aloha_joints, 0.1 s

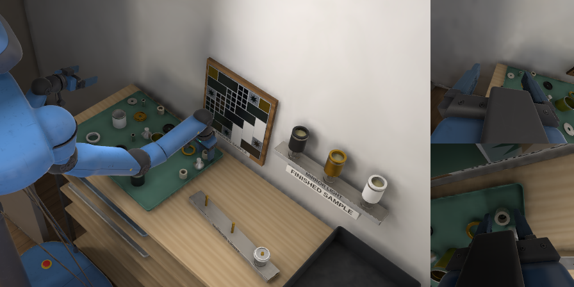R joints 2 42 56 0 -90 -2, 704 -242 29, 15 0 -99, -1 -100 0, 50. L joints 8 -11 143 0 -60 0, 517 273 233, 94 12 -32, 13 -99 0, 94. Torso joints 680. Base. Camera -368 -1126 1573, 54 42 -73, 68 -73 8
[0.131, -0.193, 2.488, 0.004, -1.046, -0.001, 1.00, 0.043, 0.739, 0.974, 0.004, -1.564, -0.028, 0.53, 0.680, 0.000, 0.000, 0.000]

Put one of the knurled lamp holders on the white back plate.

[0.131, -0.193, 2.488, 0.004, -1.046, -0.001, 1.00, 0.043, 0.741, 0.973, 0.004, -1.565, -0.029, 0.19, 0.680, 0.000, 0.000, 0.000]
